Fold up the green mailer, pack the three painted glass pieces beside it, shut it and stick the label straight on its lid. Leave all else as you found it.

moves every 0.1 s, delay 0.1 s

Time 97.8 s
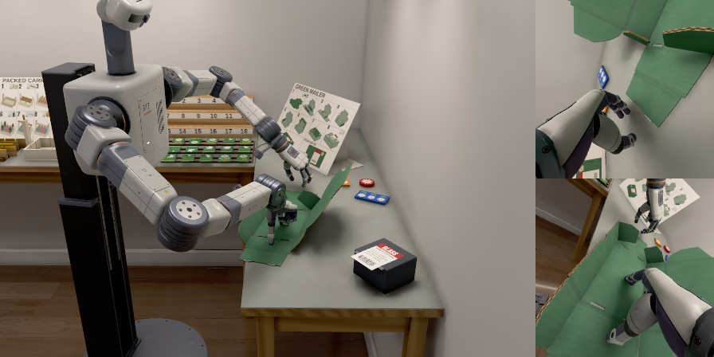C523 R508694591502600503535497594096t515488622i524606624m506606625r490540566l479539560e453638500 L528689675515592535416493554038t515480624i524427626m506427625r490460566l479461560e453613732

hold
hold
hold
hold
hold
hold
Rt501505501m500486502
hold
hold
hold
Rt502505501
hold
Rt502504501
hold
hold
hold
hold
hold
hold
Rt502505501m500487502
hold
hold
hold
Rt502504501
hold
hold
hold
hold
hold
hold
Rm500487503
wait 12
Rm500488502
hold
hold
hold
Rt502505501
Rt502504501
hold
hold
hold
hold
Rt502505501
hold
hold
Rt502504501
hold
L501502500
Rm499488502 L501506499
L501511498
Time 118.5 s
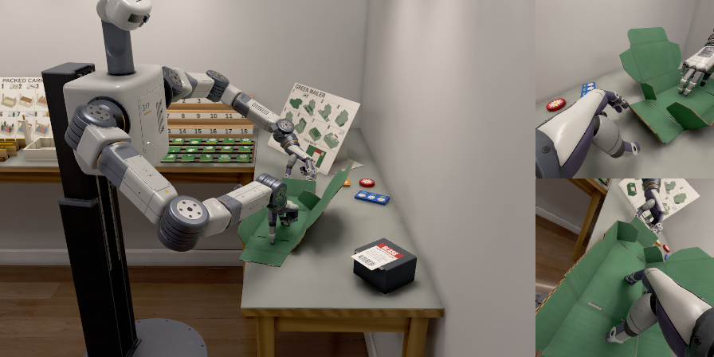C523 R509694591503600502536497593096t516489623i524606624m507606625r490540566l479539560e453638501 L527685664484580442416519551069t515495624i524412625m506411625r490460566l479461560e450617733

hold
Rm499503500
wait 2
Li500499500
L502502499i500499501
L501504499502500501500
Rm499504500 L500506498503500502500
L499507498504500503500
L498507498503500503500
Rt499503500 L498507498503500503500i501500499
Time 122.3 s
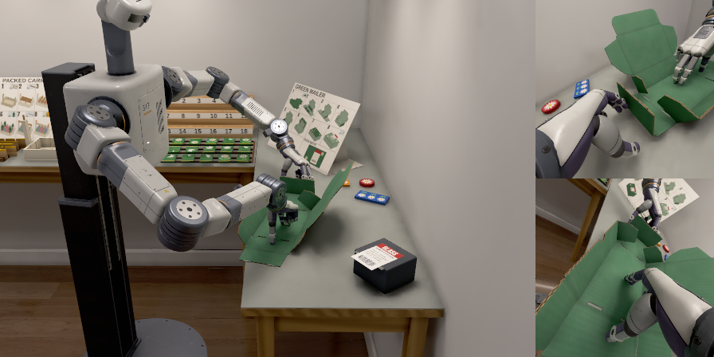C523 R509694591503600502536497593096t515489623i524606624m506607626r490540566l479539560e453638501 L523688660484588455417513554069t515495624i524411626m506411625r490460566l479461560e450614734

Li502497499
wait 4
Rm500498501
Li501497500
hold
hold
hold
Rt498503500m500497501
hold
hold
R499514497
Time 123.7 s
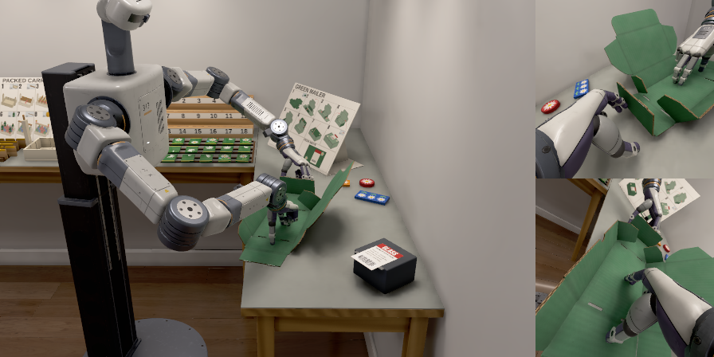C523 R509694591503600502536497593096t515489622i524606624m506607625r490540566l479539560e453638501 L523688660484588455417513554069t515495624i524411626m506411625r490460566l479461560e450614734

hold
Rm500496502
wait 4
Rm500496501 Li501498499
hold
hold
hold
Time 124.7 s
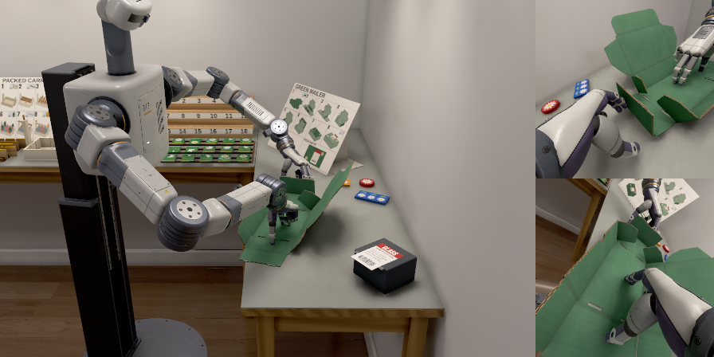C523 R509694591503600502536497593096t515488622i524606624m506607625r490540566l479539560e453638501 L523688660484588455417513554069t515495624i523411625m506411625r490460566l479461560e450614734

Li502498500
hold
hold
Li502498501
Rt498505501m500495501
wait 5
Rm500495502
hold
hold
Li502497499
hold
hold
hold
Rm501495501
hold
hold
Li501497500
hold
Li501498501
hold
hold
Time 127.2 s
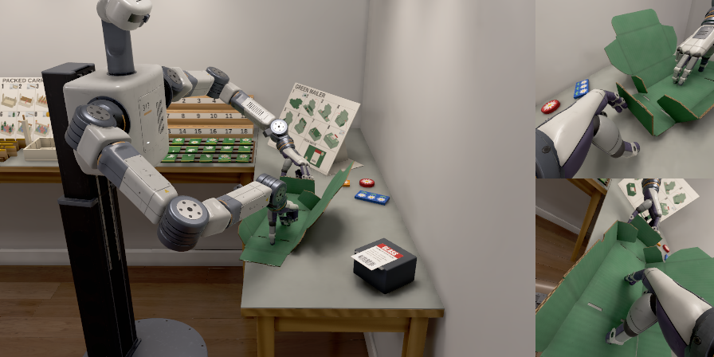C523 R509694591503600502536497593096t515488622i524606624m506607625r490540566l479539560e453638501 L523688660484588455417513554069t515495624i523411626m506411625r490460566l479461560e450614734

Rt498505501 Li502497500
Rm500494502
hold
hold
hold
Li502496499
hold
hold
hold
hold
hold
hold
Rm500494501 Li502497500
hold
hold
hold
hold
hold
hold
hold
hold
hold
hold
Rt497505501
hold
Rm501494502
hold
hold
hold
hold
hold
hold
Li502498500
hold
hold
hold
hold
Rt498505501
Rm500494501
hold
hold
Li501497500
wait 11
Rm501495502
hold
Li502497499
hold
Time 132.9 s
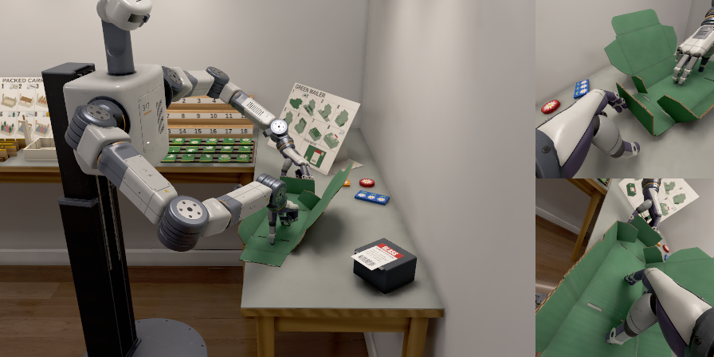C523 R509694591503600502536497593096t515488622i524606624m506606626r490540566l479539560e453638501 L523688660484588455417513554069t515495624i524411625m506411625r490460566l479461560e450614734

hold
hold
hold
Li502498500
hold
Rm500494501 Li502498501
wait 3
L500496494503501503500
L498489491506501504500i501497500
L496484486508501505500
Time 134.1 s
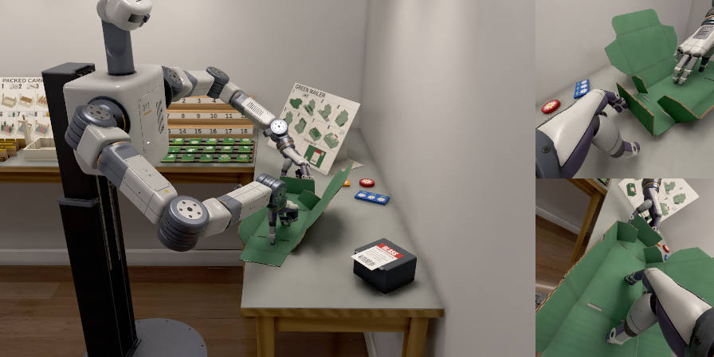C523 R509694591503600502536497593096t515488622i524606624m506606625r490540566l479539560e453638501 L523687659483588457417511554069t515495624i524411626m506411625r490460566l479461560e450612734

L495484484509500505500
L494485482510500504500
L494486481510501504500i502500499
L493488479510501503500
L493490479510501503500i502502500
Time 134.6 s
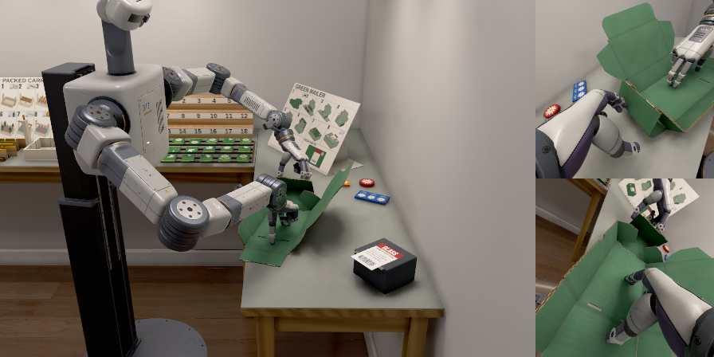C523 R509694591503600502536497593096t515488622i524606624m506606625r490540566l479539560e453638501 L520679653478593469416498554071t515495624i524408625m506411625r490460566l479461560e453610733

L493493479510501502500i501503500e514500493
L493496480509501502500
L495499485i501504500
L498501493503501501500i500504501
L500503498i500504501
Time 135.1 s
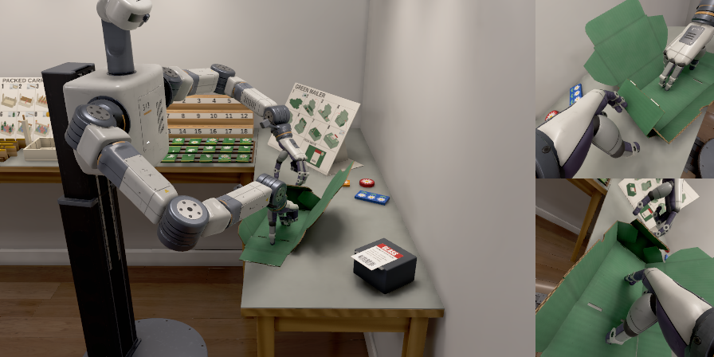C523 R509694591503600502536497593096t515488622i524606624m506607625r490540566l479539560e453638501 L517676646477595481416491554070t515495624i525409625m506411625r490460566l479461560e457610731

Li500504501
Li500504501
hold
hold
Li499503500
hold
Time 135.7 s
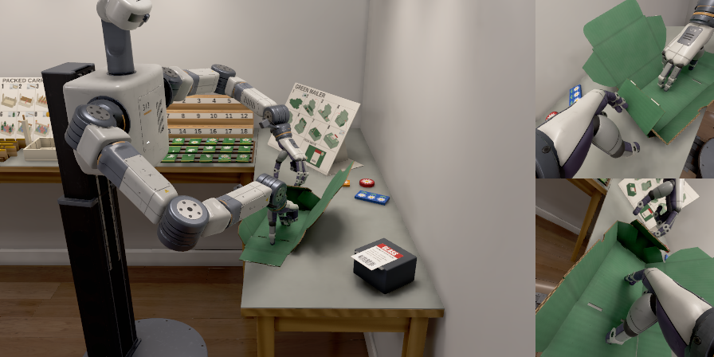C523 R509694591503600502536497593096t515488622i524606624m506607625r490540566l479539560e453638501 L517675645477595481416491554069t515495624i524411626m506411625r490460566l479461560e457610731

hold
hold
Li500501500
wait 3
Li501500500
hold
hold
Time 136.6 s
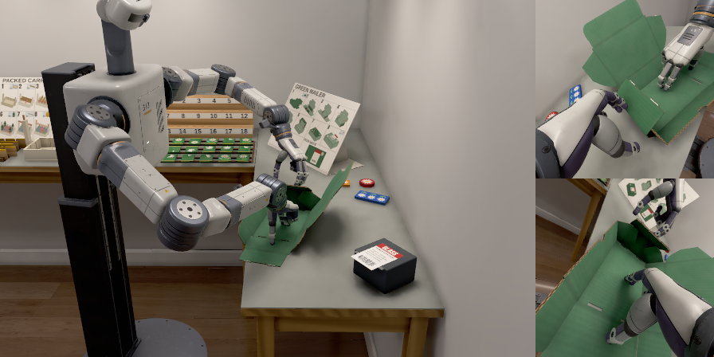C523 R509694591503600502536497593096t515488622i524606624m506606625r490540566l479539560e453638501 L516675645477595481417491554069t515495624i524412625m506411625r490460566l479461560e457610731

hold
Rm500494502
hold
hold
Li500499500
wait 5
Rm501494501
Li499499500
hold
hold
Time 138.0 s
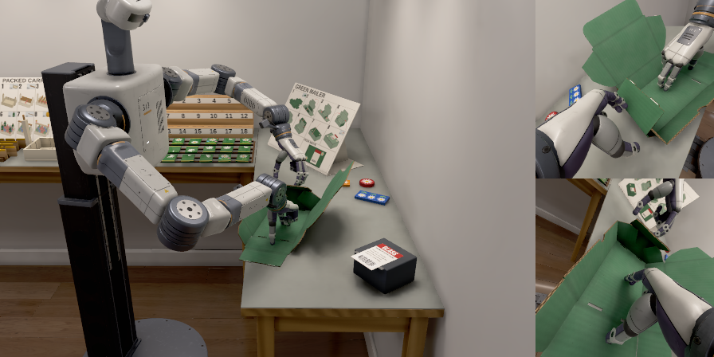C523 R509694591503600502536497593096t515488622i524606624m506607625r490540566l479539560e453638501 L516675645477595481417491554069t515495624i523411625m506411625r490460566l479461560e457610731

hold
hold
hold
Li501499501
hold
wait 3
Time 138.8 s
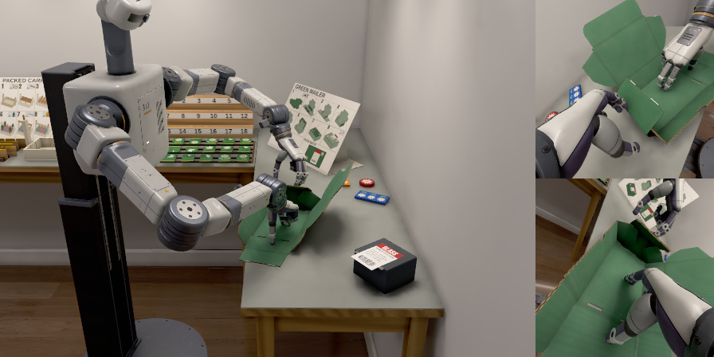C523 R509694591503600502536497593096t515488622i524606624m506607625r490540566l479539560e453638501 L516675645477595481417491554069t515495624i524411626m506411625r490460566l479461560e457610731

Li500498499
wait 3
Rm500493502
hold
Li499499500
hold
hold
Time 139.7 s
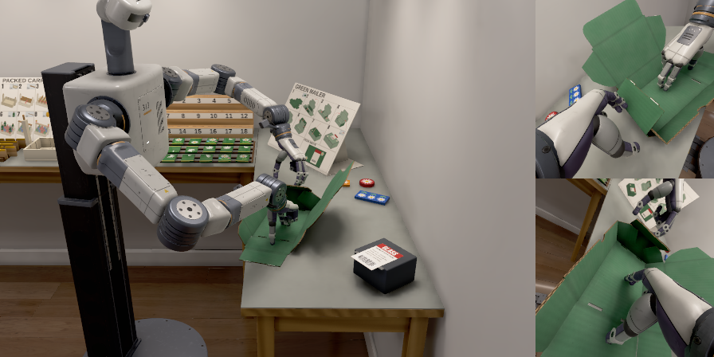C523 R509694591503600502536497593096t515488622i524606624m506606625r490540566l479539560e453638501 L516675645477595481417491554069t515495624i523411625m506411625r490460566l479461560e457610731

hold
Li500498500
hold
hold
hold
hold
hold
Rm501493501
Li501498500
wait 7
Rt498504500
Li499498500
L502504502
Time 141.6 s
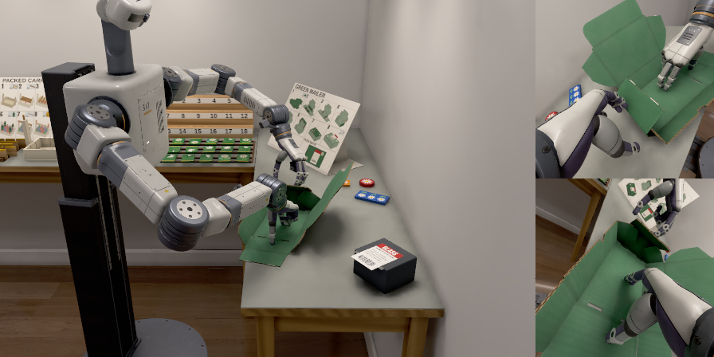C523 R509694591503600502536497593096t515488622i524606624m506607625r490540566l479539560e453638501 L516675645477595481417491554069t515495624i524411625m506411625r490460566l479461560e457610731

Rm500493502 L504507512498500501500i499498501
L508509525495500501500
Rm500492502 L511508535494501500500
L513501539496503499500
L512486536499506496500i501500499
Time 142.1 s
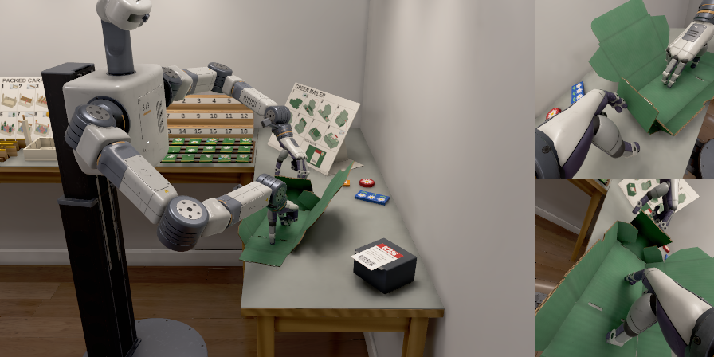C523 R509694591503600502536497593096t515488622i524606624m506607625r490540566l479539560e453638501 L519677654477594475417494556070t515495624i523409626m506411625r490460566l479461560e452608734

L509470528502508494500i501501499
L501457510506510491500i501502499
L493456490508511490500i500501500
Rm500492502 L483470466509512490500
L476489451509512492500
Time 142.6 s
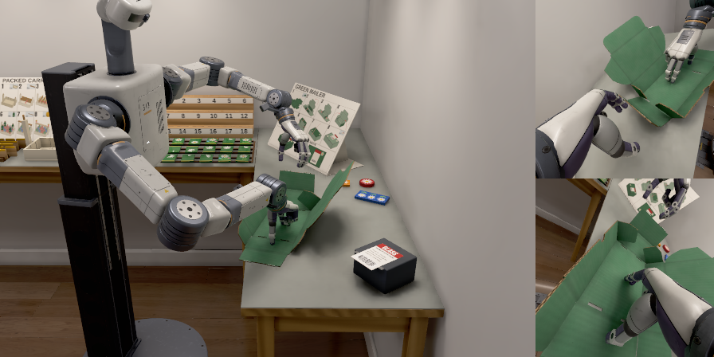C523 R509694591503600502536497593096t515488622i524606624m506607625r490540566l479539560e453638501 L520663662485597483424500565069t515495624i524411625m506411625r490460566l479461560e447603736

L471506444508513493500
L468516447506513494500
Rm500491501 L465524452505513494500e522514488
L465529455504513495500
L468532460503511495500
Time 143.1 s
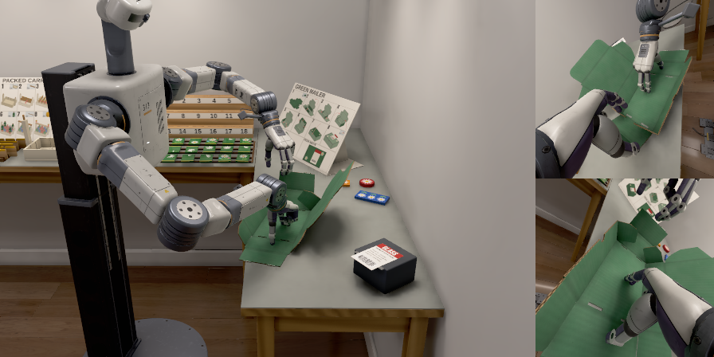C523 R509694591503600502536497593096t515488622i524606624m506607625r490540566l479539560e453638501 L504666638496600497441500581069t515495624i524411625m506411625r490460566l479461560e457609731

L474535467503509497500
L486535479502506498500
Rm500491502 L498534490
L508529496
L513524496
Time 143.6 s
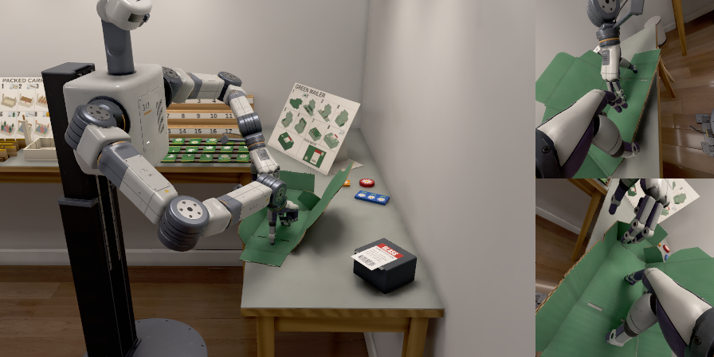C523 R509694591503600502536497593096t515488622i524606624m506607625r490540566l479539560e453638501 L496681627500600501450499587069t515495624i524411625m506411625r490460566l479461560e463618726

L516519495
L517517495
L516516495
L514516496
L510515497
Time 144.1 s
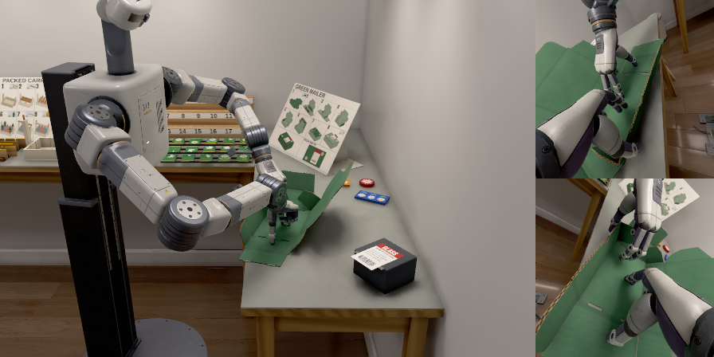C523 R509694591503600502536497593096t515488622i524606624m506607625r490540566l479539560e453638501 L502689625500600501450499587070t515496624i524411625m506411625r490460566l479461560e466623722

R498513496 L505515499
R497507496499500502500 L503515500t500499501
R495500495t499516504i500493501m500488501 L502514500
R494492494498500503500t500521503i500488501m501486500 L502509500
R494482494i500486501m501488500 Lm500497501
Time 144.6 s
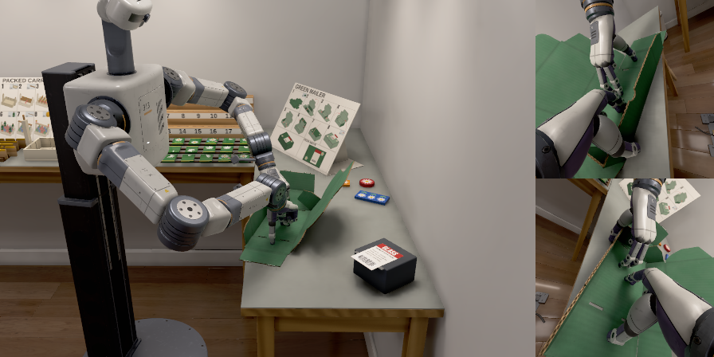C523 R507694590502600501536498593090t513496624i524601625m506601626r490540566l479539560e453637500 L504694624501600500450501587068t515496625i524412625m506413625r490460566l479461560e466625721

R496471497i500488500m500489500
R496466497500501501500t501497499i500498500m500497500 Lt499499500i500498500m500496501
R494464497500505500500t501514499i500492500m500490499r500500498l500500498 Lm500495501
R492468495501510500500t500501500i500496500m500495500r499500500l500500499
R490476495501515499500t500501500m500495500r500500501 Li500497500m500495501
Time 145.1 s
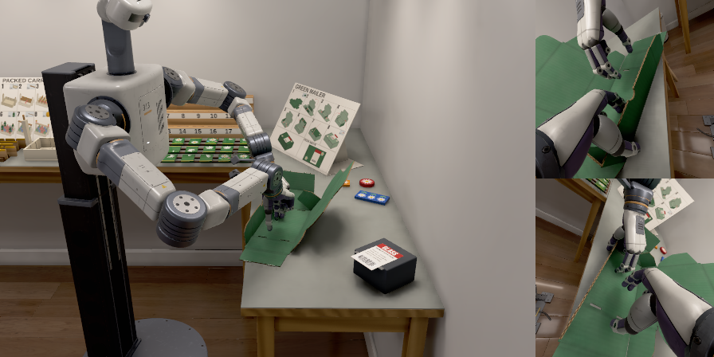C523 R504680588501600500539500592058t515514625i524586626m506586625r490540565l478539559e453631495 L504694624501600499450502587068t515495625i524412625m506413625r490460566l479461560e466625721

R490487494502519499500i500498500r500500501 Lm500494501
R489494495502521499500 Lt500500499
R490497495503522499500e487507491 Lm500493501
R490498495503521499500 Li499497500
R490500495502522499500
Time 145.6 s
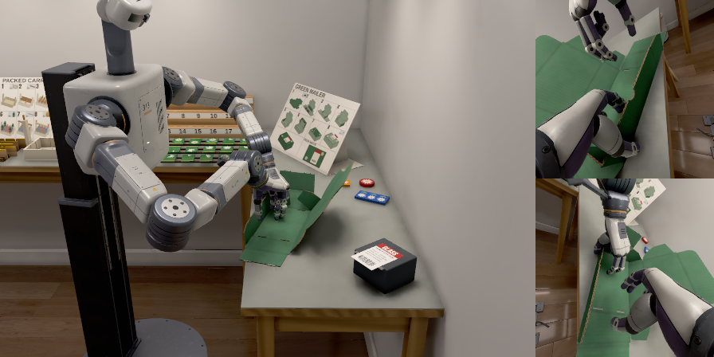C523 R499674586503600503563496578058t515511625i524583626m506584625r490540566l478539559e448632491 L504694624502600499450502587068t515495624i524411625m506413625r490460566l479461560e466625721

R490500495502521499500 Lm500493502
R490500496502522498500 Lm501492502
R491500495502521498500 Lt500501500
R491500495502522498500 Li500498500
R490500495502521499500 Lm500491502
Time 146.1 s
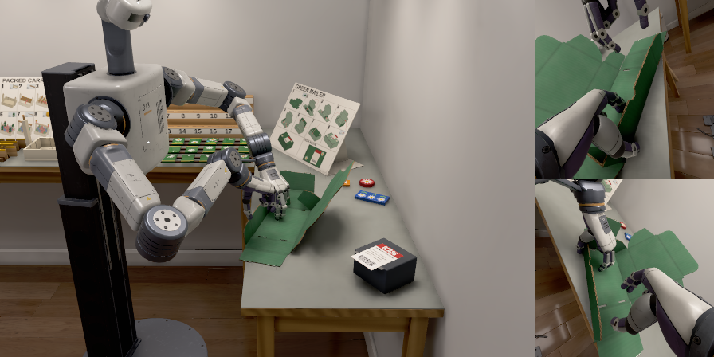C523 R494673584507600505585491551058t515511625i524583626m506584625r490540566l478539559e443639491 L504694624502600499450502587070t515496624i523409625m507412625r490460566l479461560e466625721

R490501496502521499500 Lt500500501
R490502496502521499500 Li501500500
R491505496502521498500e496517512 Lm500490502
R491511496502520498500e494517511 Lt499499500i500501500
R493518497502516499500 Lt500498500m500497501
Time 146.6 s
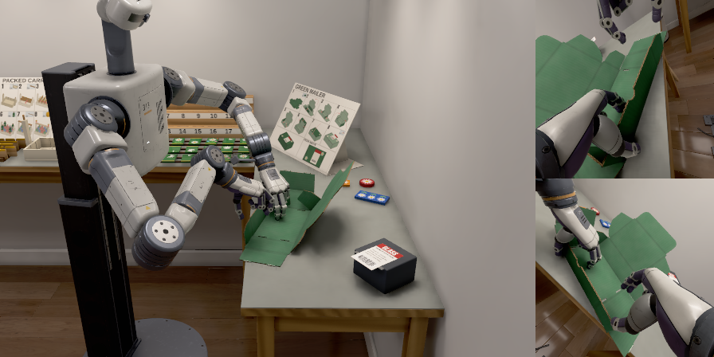C523 R489674582512599506598487516058t515511625i524583626m506584625r490540566l478539559e439648496 L504694624502600499450502587071t515497625i524409625m507412625r490460566l479461560e466625721

R496525497501510500500 Lt500491500i499505500m499504500r500500498l500500498
R500528498 Lt501484500i500508501m499508500r500500497
R502530499 Lr500500497l501500497
R502527500 L500508502502500502500t500492499i500508500m500508500r500500497
R501518500 Lt499496500i500507500r500500497l501499497
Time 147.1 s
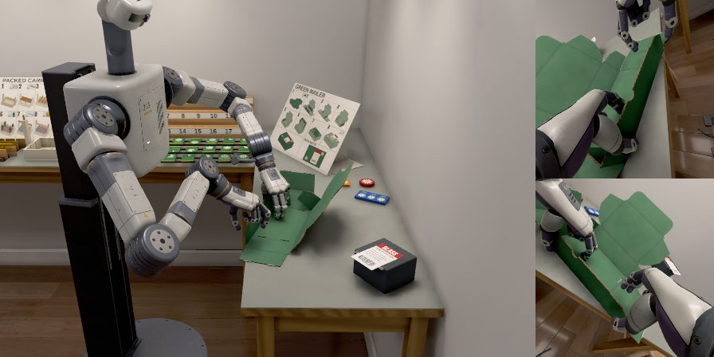C523 R487684581514599505599486503058t515511625i524583626m506584625r490540566l478539559e435653497 L504694624502600499450502587058t516488625i523411626m506417625r490460564l479461557e466625721

Lt499498500i500506500m500502500r500500497
Lt499499500i500505500m500501500r500500497l500500498
R501501500 Lt499500500i500504500m500500501r500499499l500499499
Lt499501500m500499501
Li500503500r500499502l500500501
Lt499501500l500501502
R500500500 Lr500500502l500501503
